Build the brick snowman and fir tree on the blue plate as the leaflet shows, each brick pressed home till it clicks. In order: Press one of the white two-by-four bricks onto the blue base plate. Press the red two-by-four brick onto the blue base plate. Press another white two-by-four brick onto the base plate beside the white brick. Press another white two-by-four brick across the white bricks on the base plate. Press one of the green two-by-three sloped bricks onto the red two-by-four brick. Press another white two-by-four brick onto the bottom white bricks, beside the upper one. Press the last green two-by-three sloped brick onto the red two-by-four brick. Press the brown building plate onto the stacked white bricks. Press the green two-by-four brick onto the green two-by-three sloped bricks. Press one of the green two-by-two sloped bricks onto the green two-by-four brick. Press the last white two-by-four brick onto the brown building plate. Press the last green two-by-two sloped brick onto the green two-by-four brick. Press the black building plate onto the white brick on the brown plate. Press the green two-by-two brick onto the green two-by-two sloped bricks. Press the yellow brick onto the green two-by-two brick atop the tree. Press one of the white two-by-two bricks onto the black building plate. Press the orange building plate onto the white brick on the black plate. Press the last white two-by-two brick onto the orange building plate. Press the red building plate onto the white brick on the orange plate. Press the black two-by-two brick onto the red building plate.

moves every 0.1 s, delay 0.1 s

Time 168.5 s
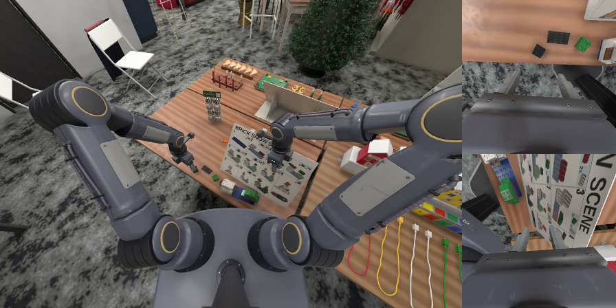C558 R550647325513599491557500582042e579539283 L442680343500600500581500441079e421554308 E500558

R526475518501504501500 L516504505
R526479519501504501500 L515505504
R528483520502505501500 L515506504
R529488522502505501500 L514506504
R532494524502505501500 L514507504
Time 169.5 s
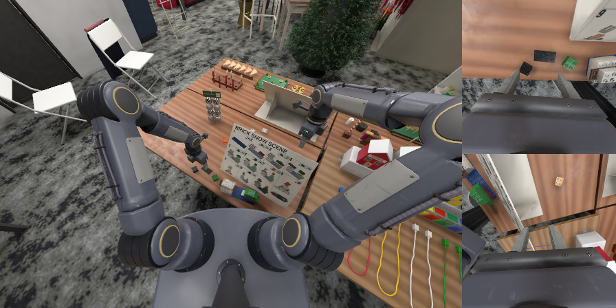C558 R579636347506600493570500571042e585541282 L457687347500600500581500441079e432560317 E500558

R531534513502506501500 L509513502
R532540511503507502500 L508514502
R533543509503508502500 L507515501
R534541509504508502500 L505514501
R532536509504507502500 L503513500
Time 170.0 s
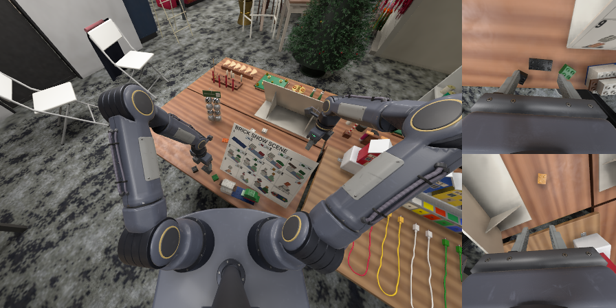C558 R596654354502600496578501563042e593551292 L462694349500600500581500441079e437566322 E500558

R527529508503506501500 L501511500
R519520505502504500500 L500508499500501500500
R511513503501502500500 L500505499
R505505501
hold
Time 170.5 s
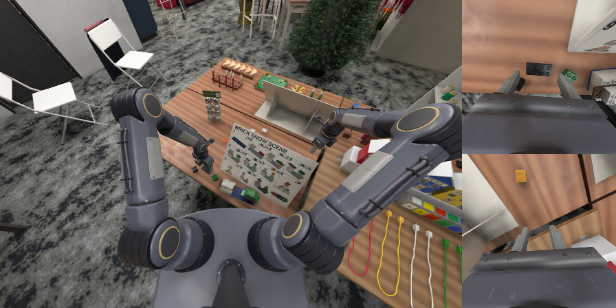C558 R608668358500600500583500555042e599560297 L463699349500600500580500441079e439570325 E500558

hold
hold
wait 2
R498498499 L498499499
hold
hold
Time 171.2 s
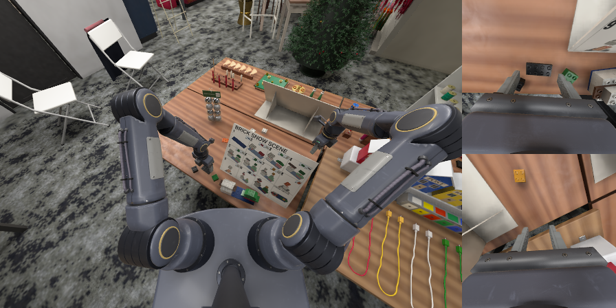C558 R608668358500600500583500555042e599561298 L462699349500600500580500441079e439570325 E500558

hold
L500507499
L500514499
L500518499
L499516500
R499499499 L499513499
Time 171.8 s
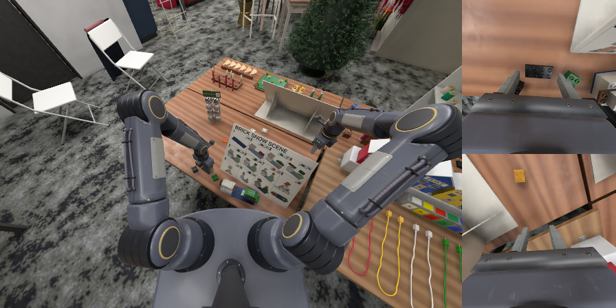C558 R608668358500600500583500555042e599560298 L463704349500600499580500441079e440573327 E500558

L499509499501499500460
L500505499501499500460
L500502499500500500460
L500500500500500500460
L499500500500500500460
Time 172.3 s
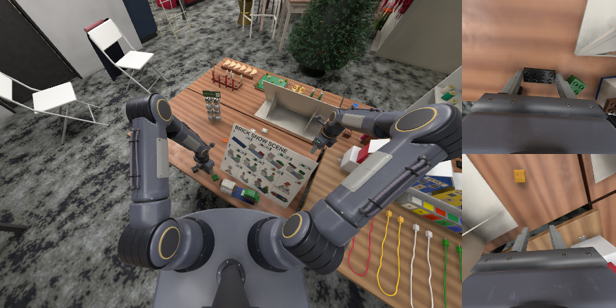C558 R608668358500600500583500555042e599560298 L463708349500600500581500441063e442576329 E500558

L499500499500500500490
L499500499500500500490
L499500499500500500490
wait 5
L500494499
L500487499
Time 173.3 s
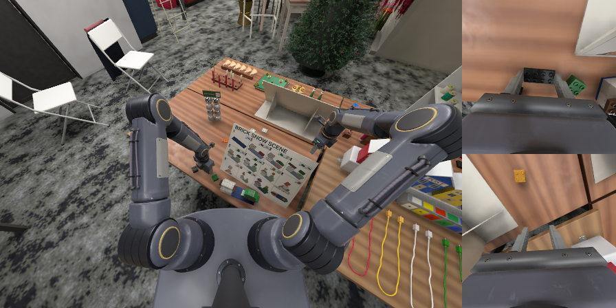C558 R608669358500600500583500555042e599560298 L462708349500600500581500441063e442576329 E500558

L501476498500499500500
L503468495500497500500
L509460490500495500500
L516459484500495499500
L524463478500495500500
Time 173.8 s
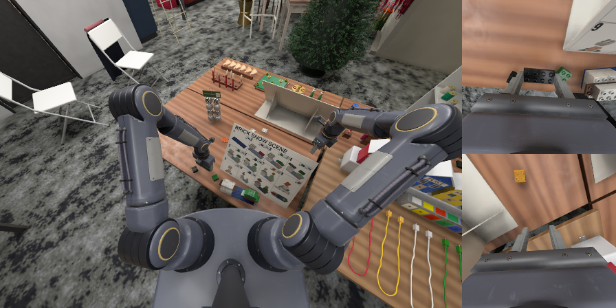C558 R608668358500600500583500555042e599560298 L465693347500600500584500445063e441566323 E500558

L529471473500495500500
L534478468500495500500e522480484
L536485466500495500500e525485486
L536492466499495500500e532490489
L536499466499495499500e537494490
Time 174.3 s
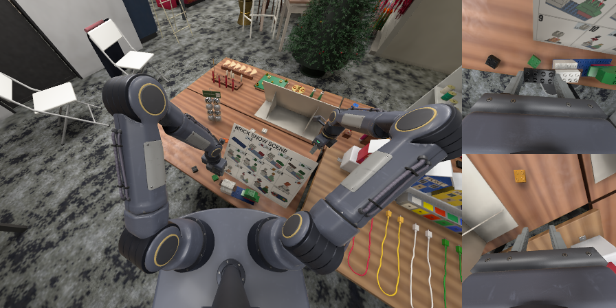C558 R608669359500600500583500555042e599560298 L482681332500600501588501453063e451553313 E500558

L531505470500495499500e537499493
L525510476500495500500e534504495
L515512485500496500500
L506511493500497499500
L501507497
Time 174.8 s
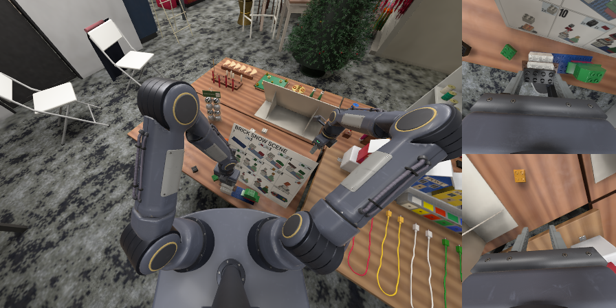C558 R608669359500600500583500555042e599561298 L494685321500600500592500460063e468552309 E500558

L500503499
hold
hold
hold
L499503499
L499507499
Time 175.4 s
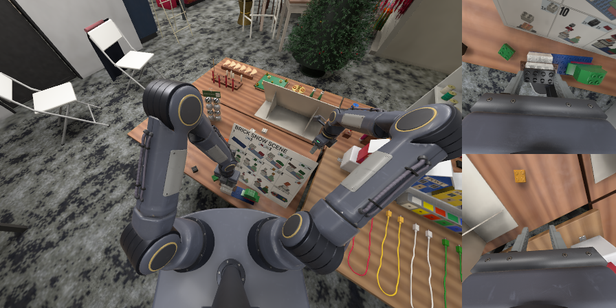C558 R608669359500600500583500555042e599560298 L495686321500600500592500461063e470554310 E500558

L500508499
L500507499
L499505499
L499506499
L499506499
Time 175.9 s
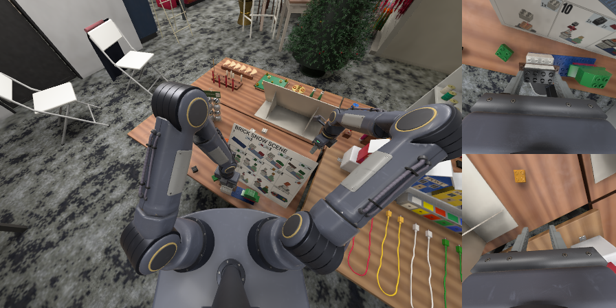C558 R608669359500600500583500555042e599561298 L495690321500600500592500461063e473556311 E500558

L499508499
L499511499
R499499500 L499511499
L499511499
hold
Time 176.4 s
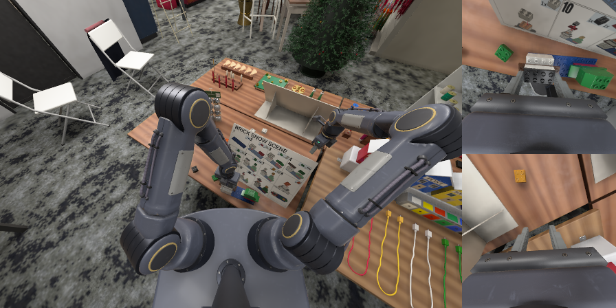C558 R608669359500600500583500555042e599561299 L495691321500600500592500461063e474557312 E500558

hold
hold
L499506499
L499501499500500500512
L499500499
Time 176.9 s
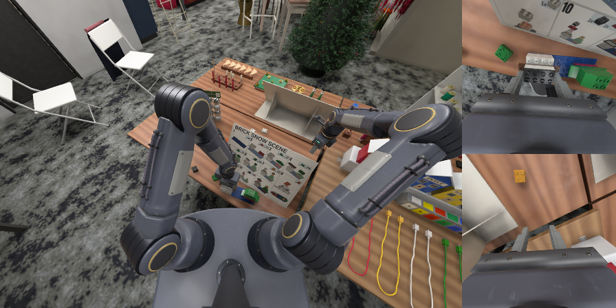C558 R608669359500600500583500555042e599561299 L495691321500600500592500461063e474557312 E500558

hold
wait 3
L499499499
hold
hold
L499493499
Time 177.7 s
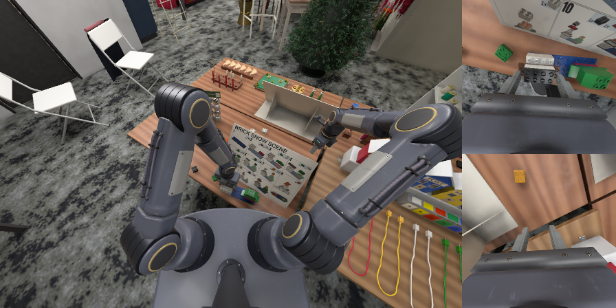C558 R608668359500600500583500555042e599560298 L495691320500600500592500461075e474557311 E500558

L498486498500501500472
L492483494500506500500
L484484490500512500500
L475488485500517500500
L468491482500519500500
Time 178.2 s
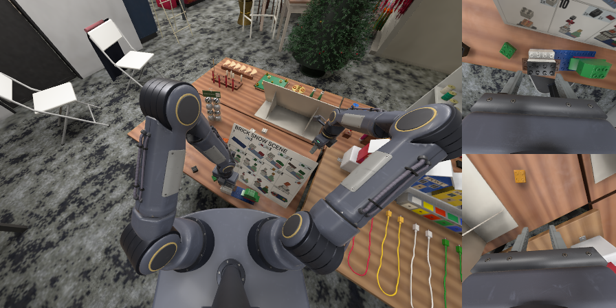C558 R608669359500600500583500555042e599561298 L492685319500600500588500453062e468552309 E500558

L463495485500520500500
L462499491500520500500
L467505505500520500500
L476511519500519500500
L488515530500519500500
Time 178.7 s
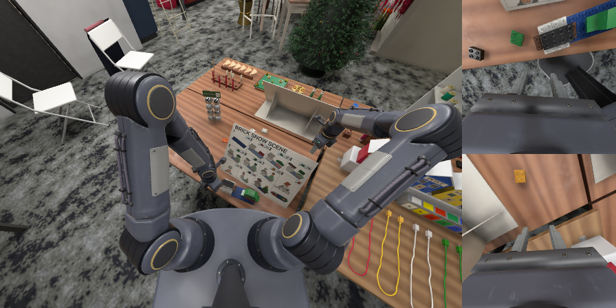C558 R608668359500600500583500555042e599561298 L475683314500600500567500426047e457548308 E500558

L497517533500519500500
L505518534500512500500
L508519531
L509520525
L507519517501500500500
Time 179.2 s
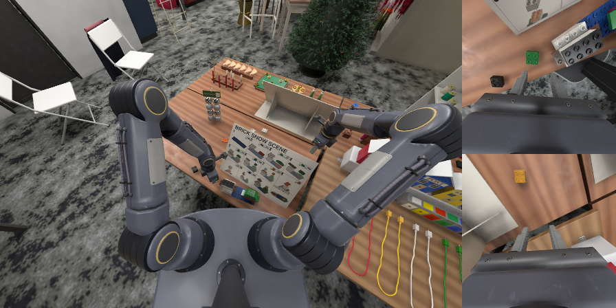C558 R608668359500600500583500555042e599561298 L474692330500600499547499412047e448560319 E500558

L504515509
L501510504
L500505501
hold
hold
